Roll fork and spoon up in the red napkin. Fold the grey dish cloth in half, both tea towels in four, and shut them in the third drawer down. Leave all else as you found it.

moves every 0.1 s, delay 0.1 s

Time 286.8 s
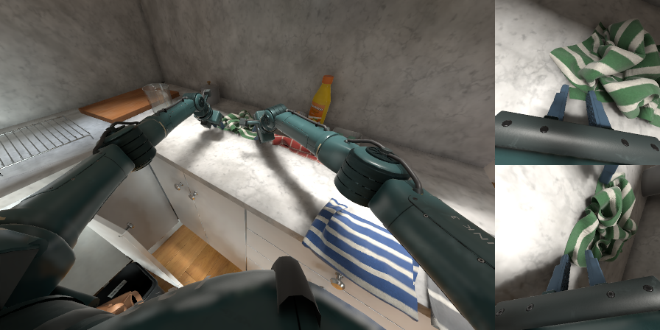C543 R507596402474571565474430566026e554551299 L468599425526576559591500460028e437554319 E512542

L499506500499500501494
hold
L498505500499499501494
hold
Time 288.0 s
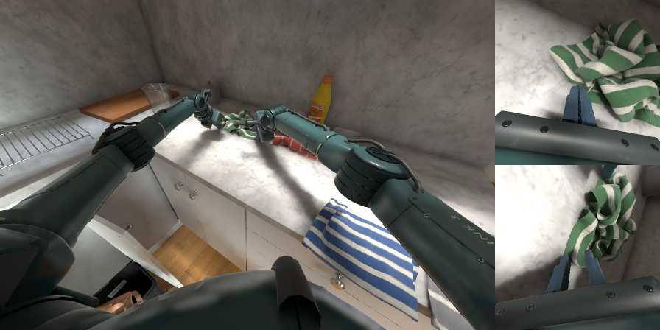C543 R507596402474571565474430566026e554551299 L468599425526576560592500460002e437554319 E512542

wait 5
L499505500
hold
hold
hold
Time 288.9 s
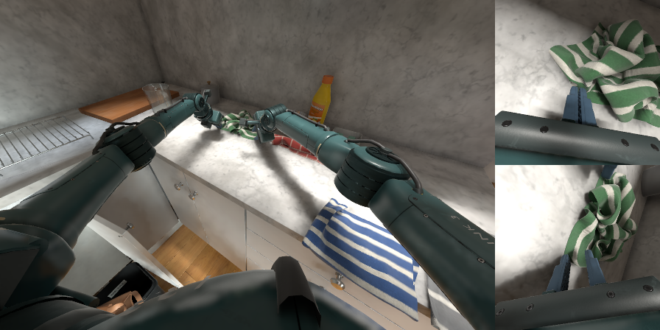C543 R507596402474571565474430566026e554551299 L468600425527576559591500460002e437554319 E512542

R500501501500500500494
hold
R500501500500500500494
hold
R500501501500500500495
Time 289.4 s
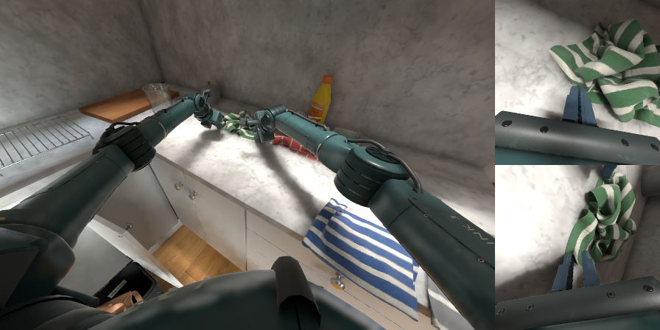C543 R507596402474571566474429566015e554551299 L468600425527576559591500460002e437554319 E512542

hold
R499501501500500500497
hold
R500500500500500500497
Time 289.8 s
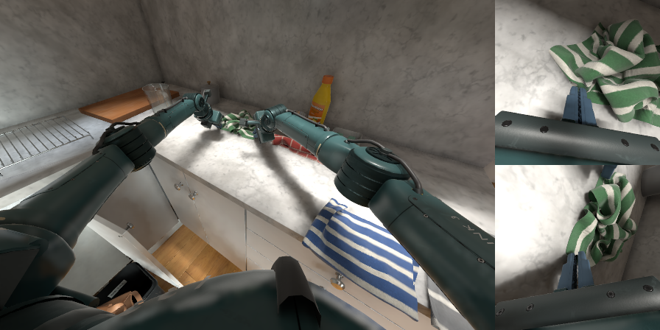C543 R507596403474571566474429566002e554551299 L468600425527576559591500460002e437554319 E512542

hold
hold
R500501501500500500504
hold
hold
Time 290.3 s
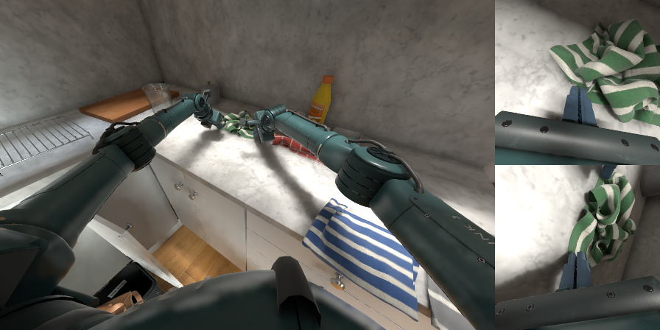C543 R507596403474571566474429566002e554551299 L468600425527576559591500460002e437554319 E512542

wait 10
R500501501
hold
R500501501
hold
hold
R499498495499500500490 L496502496499500501490
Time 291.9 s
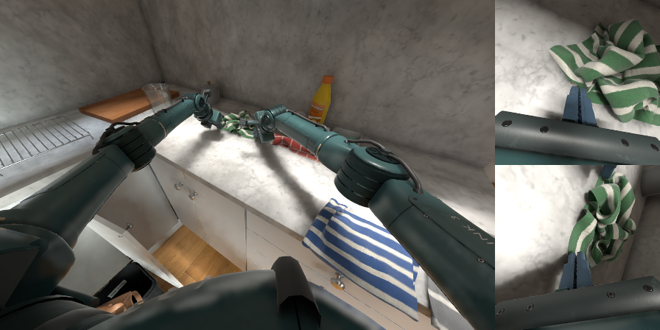C543 R507596403474571566474429566002e554551299 L468600425526576559591500460002e437554319 E512542

R498494489 L494499492
R498491485 L492495489499499501500
R498490483 L493491489
R499489483500501501500e525491499 L493489489
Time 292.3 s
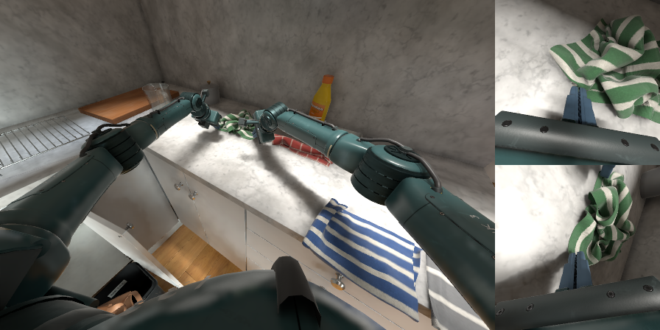C543 R506594398474571565474430566002e561551299 L465598421525577559592500460002e431555317 E512542

R499488482 L493489489
R500488480500501500500 L492487489500501500500
R500486480501501500500 L492485489
R501485479501502500500 L493483489500502500500
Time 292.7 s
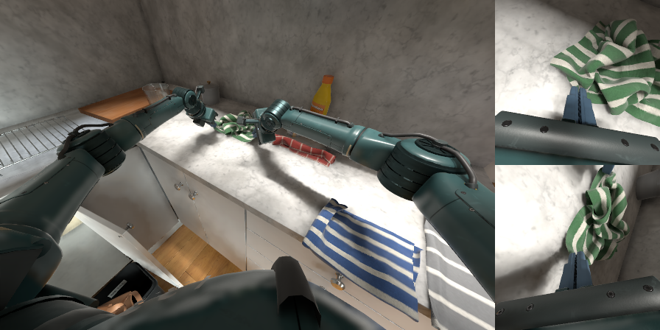C543 R506589390475570566475429566002e571547299 L462593417525577559592501460002e422554315 E512542

R501483478501502500500 L493482488
R501482477500502500500 L492481488501502499500
R502482477500502501500 L492480488501502499500
R503482478501503501500 L493480488
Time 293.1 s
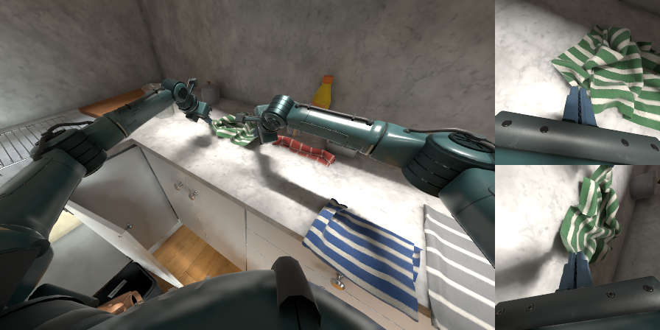C543 R507580379477569568478428566001e582542297 L459584411527576559590500457002e412552311 E512542

R504483478 L494480489500502500500
R504483479501502500500e512488496 L494481490
R504483481501502500500e512487495 L494481491500502500500
R504485483500502500500 L496482492e491492495
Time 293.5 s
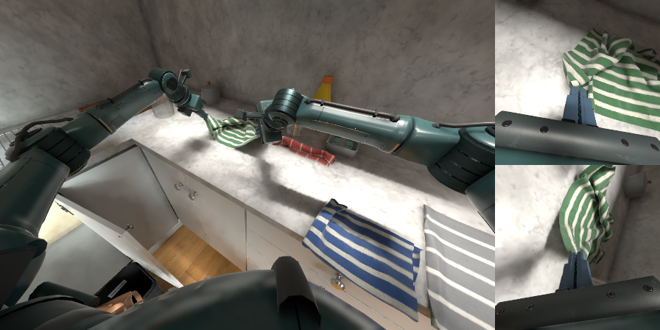C543 R509574371479568570481427565001e586540295 L456577407528576558590501456002e408550309 E512542

R504485484500502500500 L496483493501501500500
R505485485 L497483494501501499500
R505488486500501500500 L497485494500502499500
R505488488500502500500 L497486496
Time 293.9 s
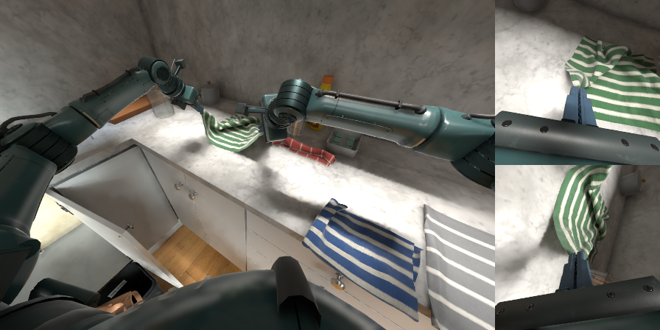C543 R511567364480568571482426565001e590535294 L455569404530575559589500454002e405547307 E512542

R504488489 L498487496500501500500
R502493493 L499492497
R501498498
hold
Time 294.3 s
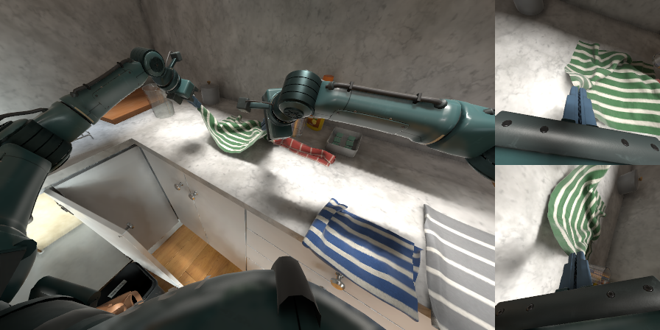C543 R513564361481568571483426565001e593532293 L454564402531575558588500453002e404545307 E512542

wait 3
R500500500
R500500499
hold
hold
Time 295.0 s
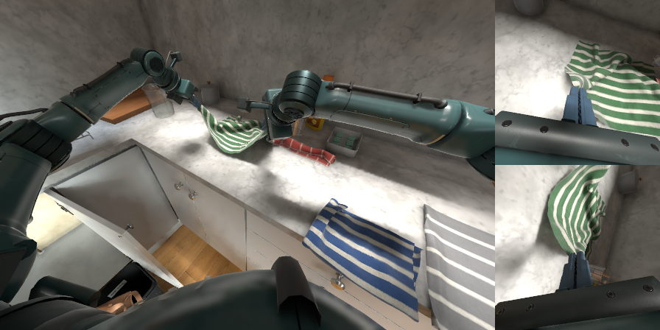C543 R513564360481568571483426566001e593532292 L454565402531575558588500453002e404545307 E512542

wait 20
R500498500 L500499500
R500493500e500495500 L500494500e500493500
R500486500e500488500 L500487500e500486500
R500480500e500481500 L500479500e500480500
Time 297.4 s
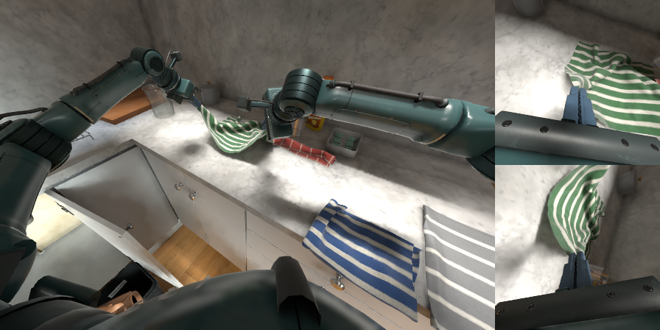C543 R513563360481568571483426565001e593533292 L454564402531575558588500453002e404546306 E512542

R500475500e500477500 L500475500e501478501
R500473500e500476500 L500473500e501476501
R500474500e500476500 L500475500e500476500
R500479500e500478500 L500479500e499478500
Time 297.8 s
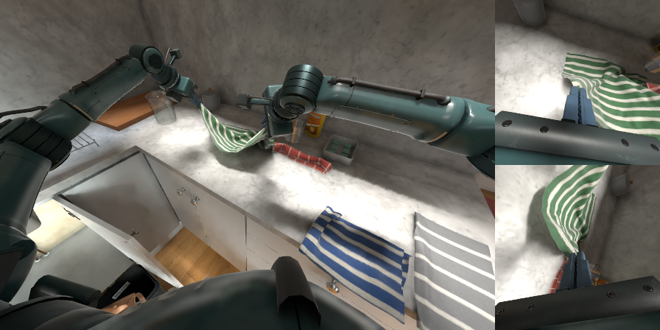C543 R513562361481568571483426565001e593533292 L454563403531575558588500453002e404546307 E512542

R500482500e500480500 L500482500e499481500
R500482500e500482500 L500482500e500482500
R500481500e501482500 L500482500e500482500
R500479500e501480500 L500479500e500479500
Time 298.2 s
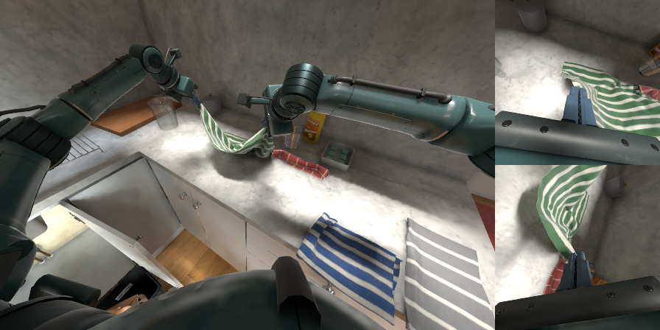C543 R513561361481568571483426565001e593532292 L454563403531575558588500453002e404544307 E512542

R500478500e501478500 L500478500e500477500
R500482500e501479500 L500481500e499478499
R500489500e501484500 L500488500e499484499
R500495500
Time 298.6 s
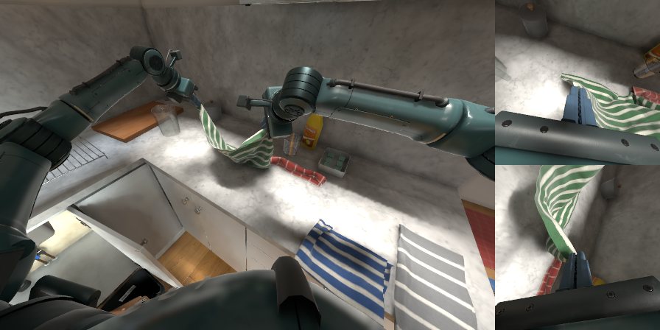C543 R513564361481568571483426565001e593533293 L454565403531575558588500453002e404545307 E512542

hold
hold
hold
hold
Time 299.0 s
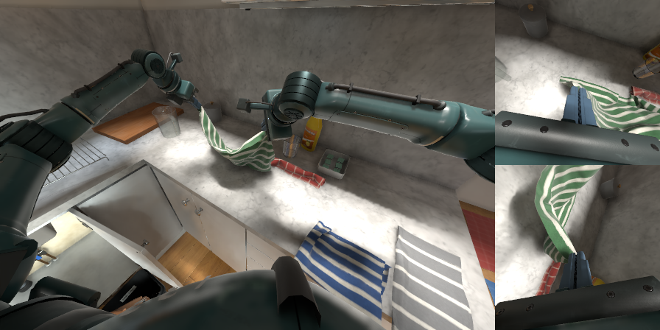C543 R513564360481568571483426566001e593533292 L454565403531575558588500453002e404545306 E512542

hold
R500500500
hold
hold
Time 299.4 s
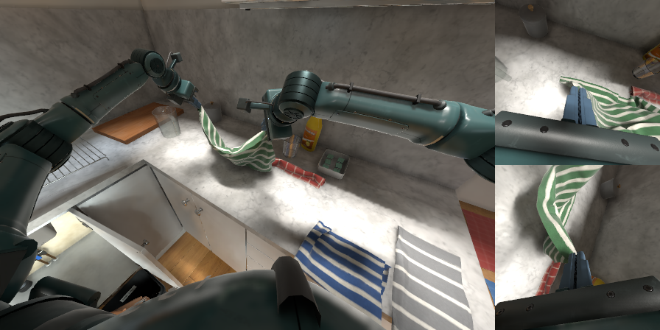C543 R513564360481568571483426565001e593533292 L454565403531575558588500453002e404545307 E512542

R502493499501501501500 L500493500501500500500
R505486499502502501500 L500487501502501499500
R507481499503502500500 L501484501503501498500
R508481498503502500500 L501484501503501498500
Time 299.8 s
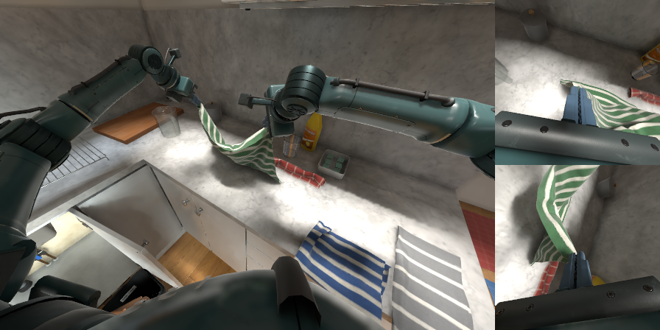C543 R514560360482566573485425564001e594532292 L454562403532574559588500452002e404545307 E512542

R510480498503503501500 L501482501503501498500
R513479498503503501500 L501480502503501498500
R515479497503503501500 L502479503504502498500
R518481497503504500500 L503479503504502498500
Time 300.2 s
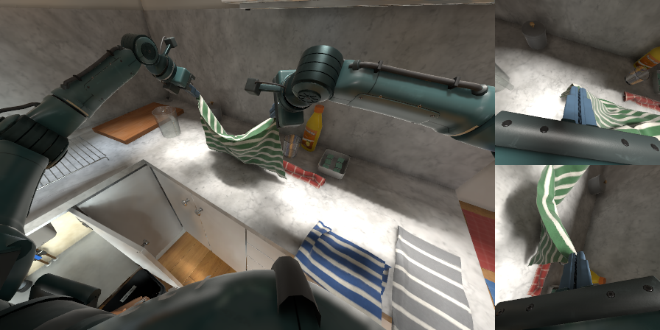C543 R519551360484563576488422561001e597529290 L455554404535570562587500451002e404543307 E512542

R521483496503505500500 L504481503503502497500
R523484496502505500500 L506482503501502495500
R525485496502505500500 L511484502500502494500
R527487495501505500500e515493487 L515485502500501495500
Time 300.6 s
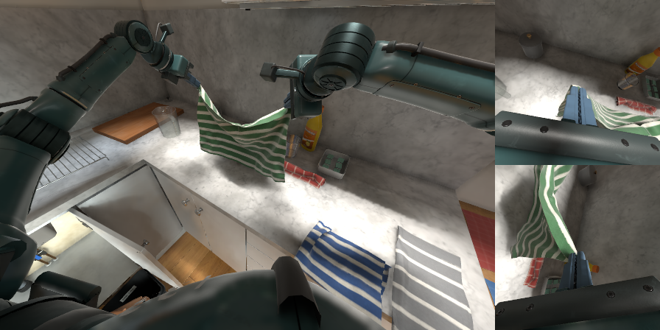C543 R528544358490560580492420559001e602526287 L457546405541566563585497448002e405541308 E512542

R526489495501505501500e516494486 L518487501500501495500e509494505
R525492496501504501500 L519489501500502495500
R524494496501504500500 L519491501500502496500
R522495496501504500500 L518493501500501496500
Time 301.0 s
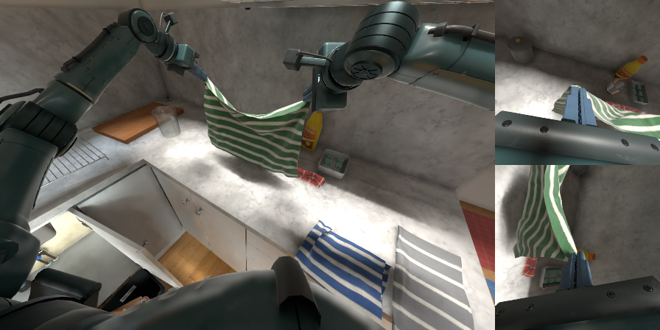C543 R539540357494558581497419558001e609524281 L465540405547563562584491446002e409539310 E512542

R520497497501503500500 L516494501500501496500
R517498497501502500500 L515496500499501497500
R510499498 L509498500
hold
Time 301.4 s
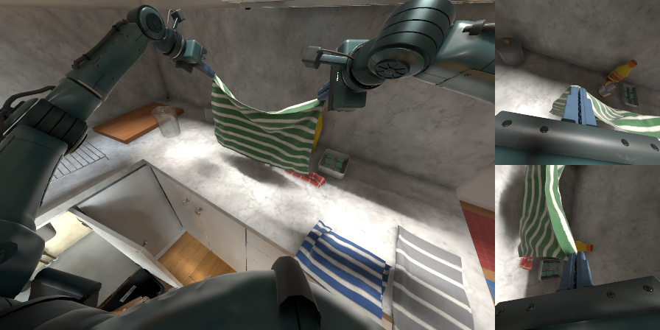C543 R547538355497557582499418557001e614524277 L471538406551561561583486445002e413538312 E512542

R500500500500501500500
L499500500
hold
hold
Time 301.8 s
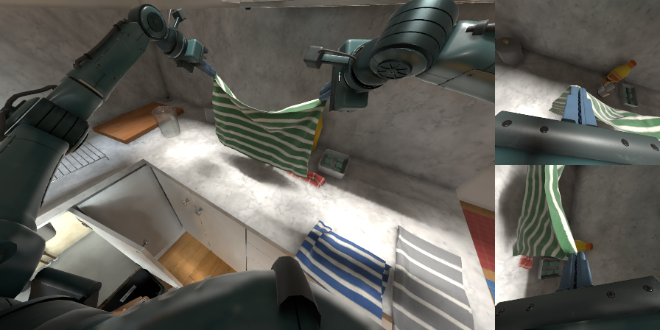C543 R548538355498557582499418557001e614524276 L471538406551561561583486445002e413538312 E512542

hold
hold
hold
hold
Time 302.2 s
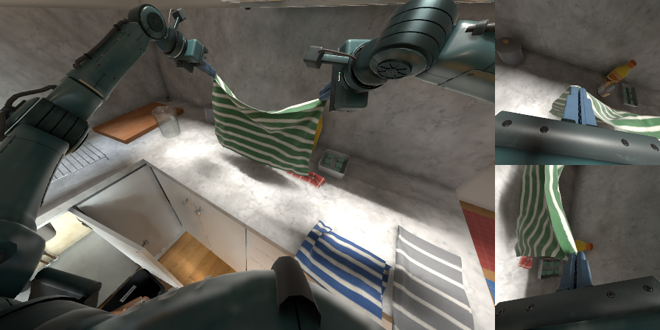C543 R548538355498557582499418557001e614524276 L471538406550561561583486445002e413538312 E512542

hold
hold
hold
hold
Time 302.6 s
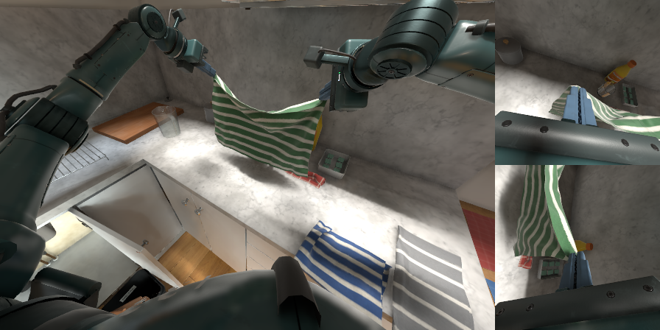C543 R548538355498557582499418557001e614524276 L471538406550561561583486445002e413538312 E512542

hold
hold
hold
hold
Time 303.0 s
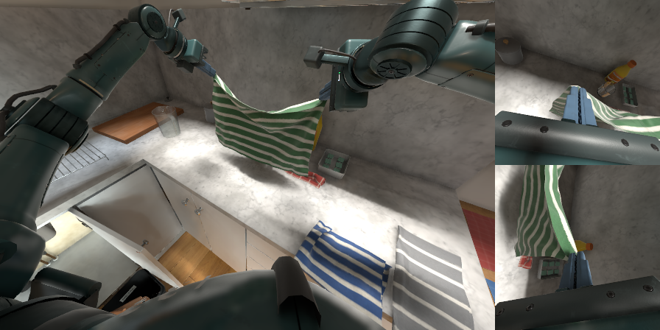C543 R547538355498557582499418557001e614524276 L471538406550561561583486445002e413538312 E512542

hold
hold
hold
hold
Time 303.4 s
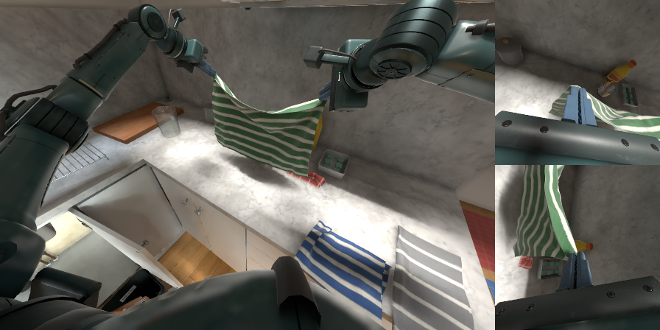C543 R547538355498557582499418557001e614524276 L471538406550561561583486445002e413538312 E512542

hold
hold
hold
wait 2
R512500503 L510500506
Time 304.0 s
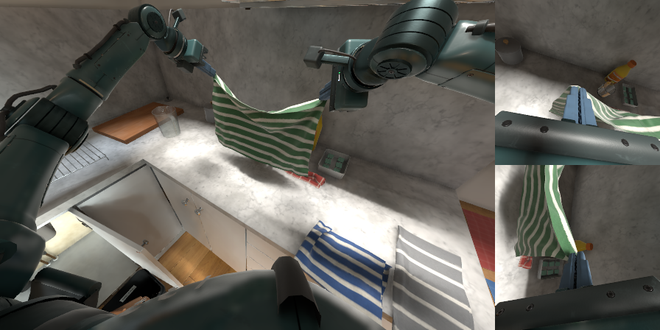C543 R548538355498557582499418557001e614524276 L471538406550561561583486445002e413538312 E512542

R524500506 L519500511
R529501507 L524501513
R526502506500499500500 L522501511
R522501504 L517501510
